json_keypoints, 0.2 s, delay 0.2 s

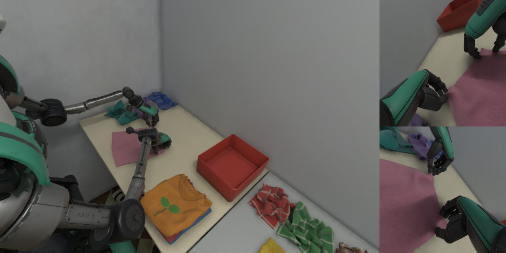R 503 39 21, 2 1 -100, 86 51 2, 31, tips 15 24 124, 21 70 125, 4 70 126, -13 71 122, -28 72 109. L 562 206 43, 0 0 -100, -82 58 0, 1, tips 16 -41 123, 22 -57 125, 4 -56 125, -13 -51 122, -27 -53 109. Base. Camera 166 -516 707, 54 55 -63, 76 -65 8
{"right": {"points": [501.0, 37.6, 141.0, 481.1, 26.1, 20.5, 525.1, 52.0, 21.6], "thumb": [15.0, 24.0, 124.4], "index": [21.4, 70.0, 125.3], "middle": [3.6, 70.1, 125.6], "ring": [-12.5, 70.5, 121.8], "little": [-28.0, 72.3, 109.2]}, "left": {"points": [562.4, 205.2, 162.9, 553.7, 211.7, 43.0, 570.9, 199.5, 42.9], "thumb": [16.2, -40.5, 123.0], "index": [21.8, -56.9, 125.4], "middle": [4.2, -56.2, 124.8], "ring": [-12.8, -51.5, 121.7], "little": [-27.1, -53.3, 109.3]}, "base": [0.0, 0.0, 0.000]}

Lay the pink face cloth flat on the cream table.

{"right": {"points": [500.6, 38.4, 135.3, 480.6, 26.7, 14.8, 524.9, 52.8, 15.9], "thumb": [14.9, 23.6, 124.5], "index": [21.4, 70.1, 125.2], "middle": [3.6, 70.2, 125.6], "ring": [-12.5, 70.6, 121.7], "little": [-28.0, 72.5, 109.2]}, "left": {"points": [562.5, 205.2, 163.0, 554.2, 211.4, 43.1, 570.6, 199.8, 43.0], "thumb": [17.3, -55.1, 117.1], "index": [20.8, -47.4, 122.0], "middle": [4.1, -52.1, 123.1], "ring": [-12.8, -51.4, 121.7], "little": [-27.0, -53.3, 109.4]}, "base": [0.1, 0.2, 0.000]}
